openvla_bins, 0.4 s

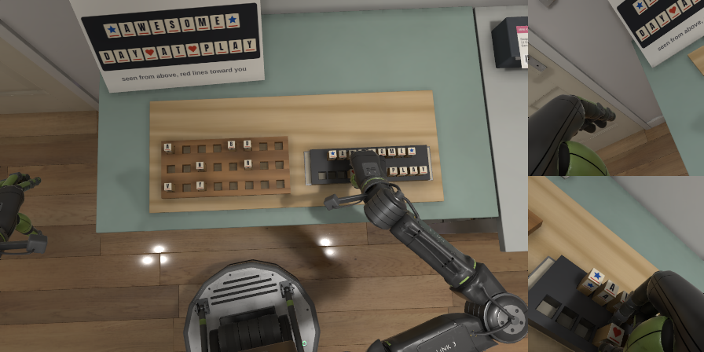R 221 -9 1014, 1 15 99, -4 -99 15, 8, tips 15 30 124, 15 61 126, 7 45 63, -10 43 56, -22 42 51. L -455 67 818, 1 15 99, 20 97 -15, 96, tips 15 12 123, 21 -106 124, 4 -106 125, -13 -107 122, -28 -104 102. Base. Camera 1060, -1 -15 -99

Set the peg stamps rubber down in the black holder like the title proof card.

126 126 118 128 128 128 54 128 123 128 127 135 128 128 128 133 128 126 134 128 127 132 128 128 128 128 128 128 255 128 128 128 128 128 128 128 128 128 128 128 128 128 128 128 128 128 128
